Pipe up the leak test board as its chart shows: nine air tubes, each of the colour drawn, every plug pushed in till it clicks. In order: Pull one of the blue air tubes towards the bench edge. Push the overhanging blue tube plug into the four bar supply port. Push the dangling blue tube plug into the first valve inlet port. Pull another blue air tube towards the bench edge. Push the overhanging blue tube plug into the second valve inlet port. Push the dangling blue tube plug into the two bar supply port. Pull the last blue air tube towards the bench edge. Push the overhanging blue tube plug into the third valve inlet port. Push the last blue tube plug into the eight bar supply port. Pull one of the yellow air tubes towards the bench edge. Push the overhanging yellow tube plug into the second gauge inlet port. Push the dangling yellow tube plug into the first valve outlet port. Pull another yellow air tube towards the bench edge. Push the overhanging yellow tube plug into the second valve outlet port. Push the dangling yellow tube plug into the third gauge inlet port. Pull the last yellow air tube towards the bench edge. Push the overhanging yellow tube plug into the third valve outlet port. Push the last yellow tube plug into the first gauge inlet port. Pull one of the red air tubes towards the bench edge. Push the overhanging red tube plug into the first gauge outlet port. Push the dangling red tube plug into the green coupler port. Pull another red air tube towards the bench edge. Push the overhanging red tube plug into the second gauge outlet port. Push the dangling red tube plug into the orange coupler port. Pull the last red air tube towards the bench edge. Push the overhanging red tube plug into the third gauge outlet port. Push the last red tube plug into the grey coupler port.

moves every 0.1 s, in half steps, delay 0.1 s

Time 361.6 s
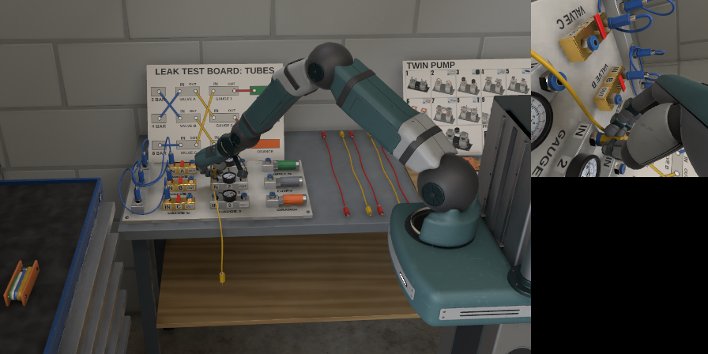C531 R463732643508582556401503510004t514534624i522551624m509556625e533624571

hold
hold
hold
R500500500
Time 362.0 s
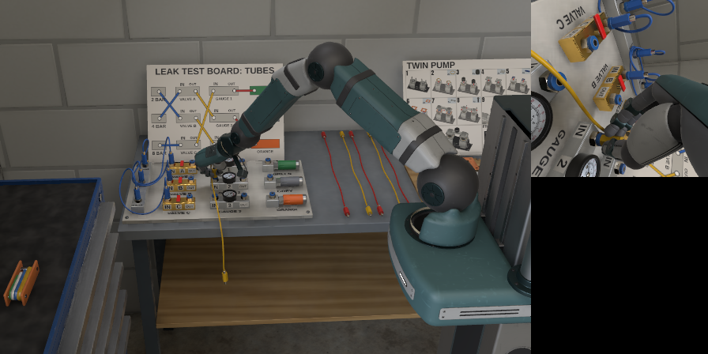C531 R463732643508582556401503510004t514534624i522551624m509556625e533624570

hold
hold
hold
Ri499489496m496485493
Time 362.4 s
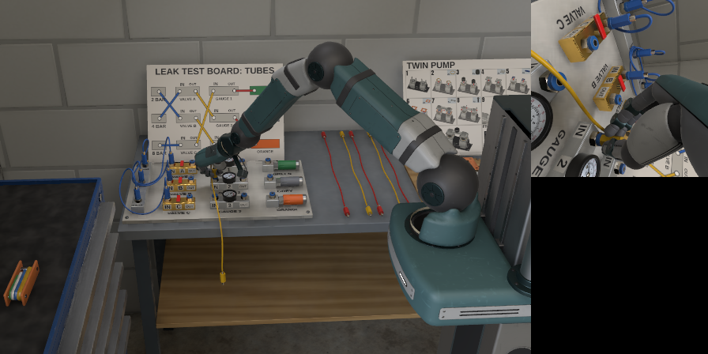C531 R463732643508582556401503510004t514534624i522551624m509556625e533623570

Rt503522492i499493497m496489495
Rt502509498i501503500m497498498
Rt501498500i501511501m499506499
Rt501496500i501512501m500507499
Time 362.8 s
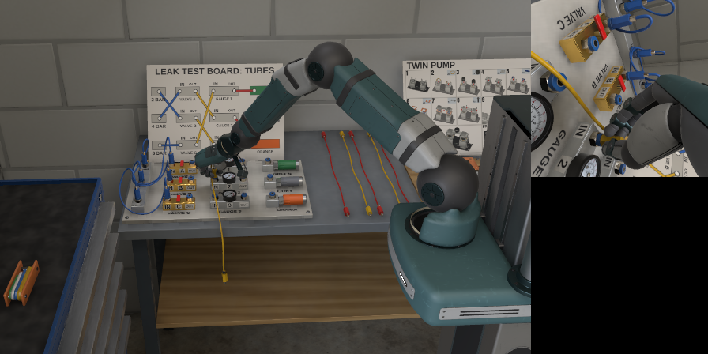C531 R463732643508582556401503510006t514534624i523552624m506557626e533623570

Rt502496500i501511501m500507500
Ri501508501m500505500
hold
Rt500501500
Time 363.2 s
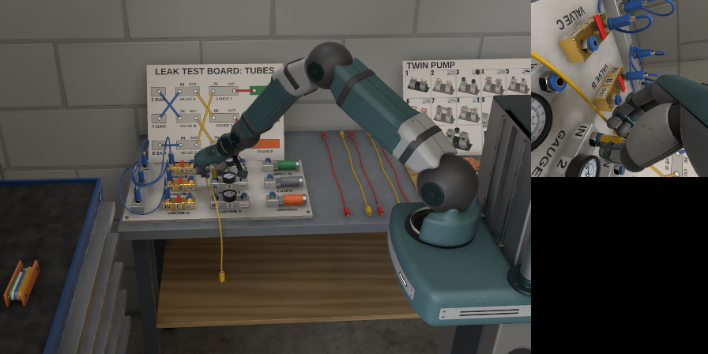C531 R463732643508582556401503510019t516530624i524565625m507564625e533623570

hold
hold
Rt499497500i500502500m499502501
R501498494498500499500t499495500i500505500m499504501
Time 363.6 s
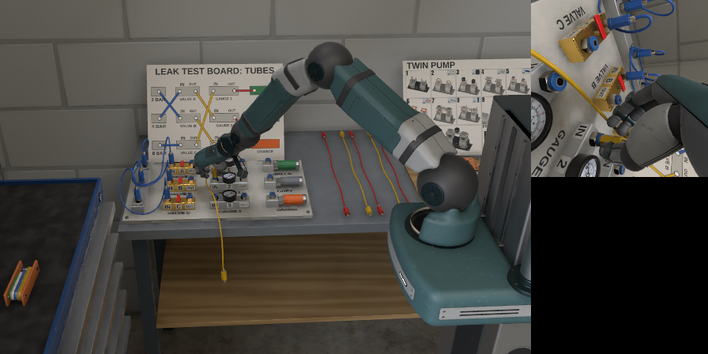C531 R463732643508582556401503510020t516531624i524566625m507565625e533623570

R502492488m499504501
R501476482500498500500
R497460480t500499500i500499500m500501500
R495448479502496501500i500497500m501499499
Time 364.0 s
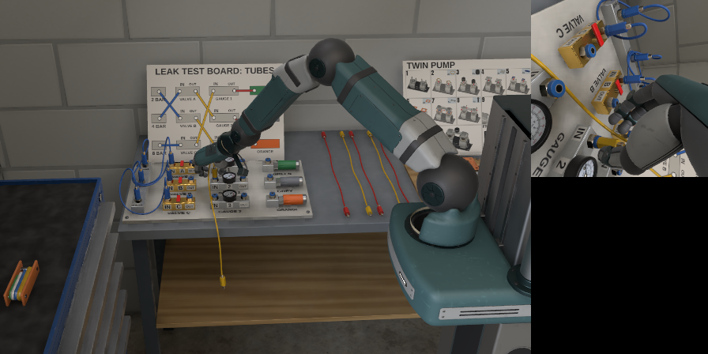C531 R463727640508582556400503509029t515526624i524570625m506569626e534619568

R496444477
R498432467500496500500
R500422454500494500500m500499500
R509436430500492500500
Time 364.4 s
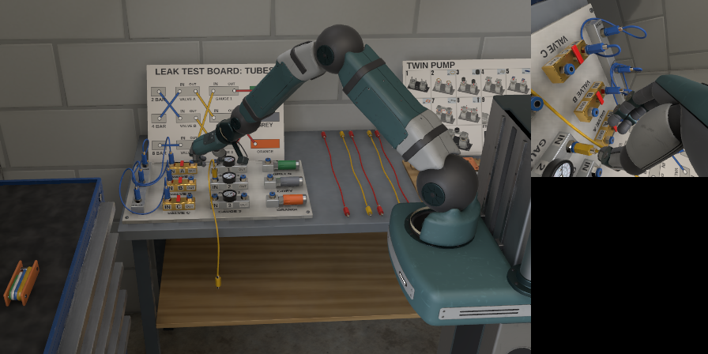C531 R462716635506582557400503506027t515526624i524568625m507568625e537612564

R520464410497492501500
R526490400497492501500
R528504396497490501500
R529512395497488501500
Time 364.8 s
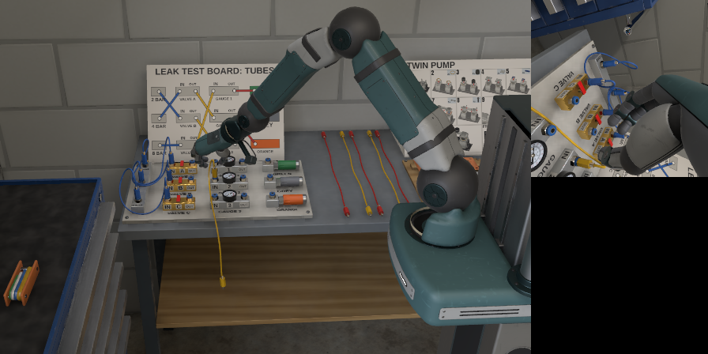C531 R467709614501582557400502499026t515526624i524567625m507567625e543599552

R528516396497488501500
R527526398497488501500
R524538403497488501500
R520560418497490501500
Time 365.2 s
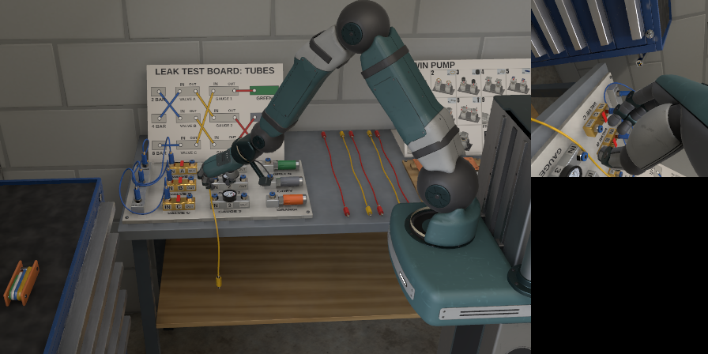C531 R472713595496583556400501492026t515526624i524567625m507567625e545595546

R516578434498490499500
R511594456
R506602473500496500500
R503608486
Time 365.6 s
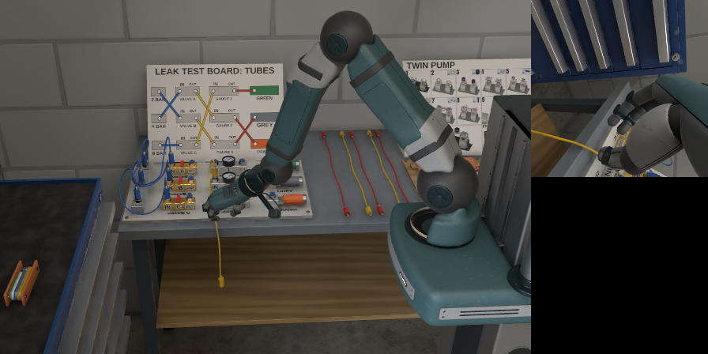C531 R475729584493583555401501486026t515526624i524567625m507567625e537600546

R499608493
R499606497
R498602499
R501582498
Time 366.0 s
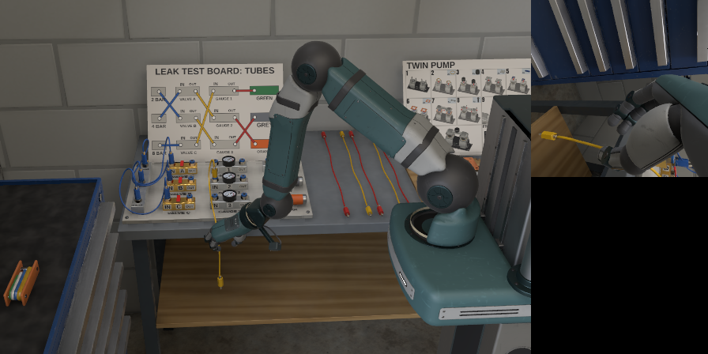C531 R475754583493583555401501485026t515526624i524567625m507567625e522621553

R501558498
R501530498
hold
hold
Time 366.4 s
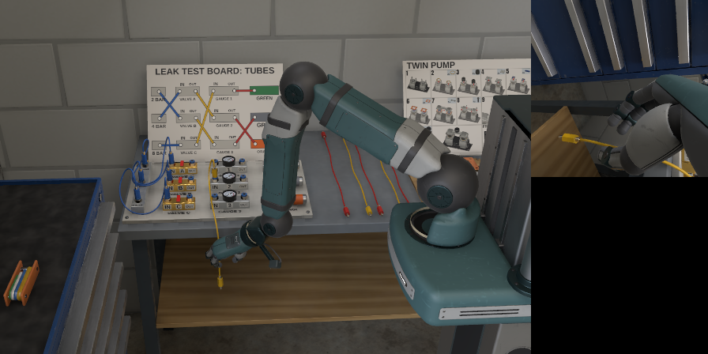C531 R475762583493583555401501485026t515526624i524567625m507567625e519628555

hold
R495516502
R488534505502498501500
R480558507503496499500
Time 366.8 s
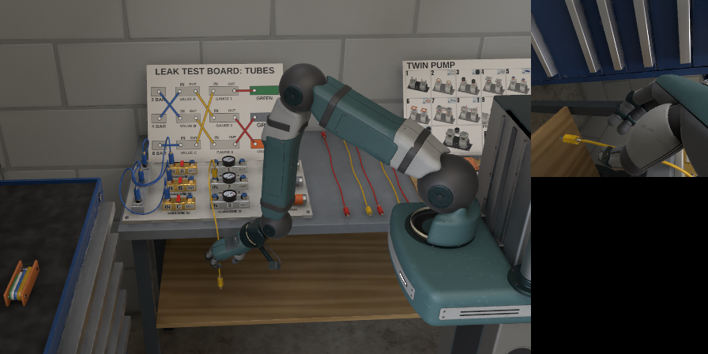C531 R474764583492583555401501485026t515526624i524567625m507567625e518630555

R476572510504496497500
R480576516
R485566524502502501500
R491550525500504500500
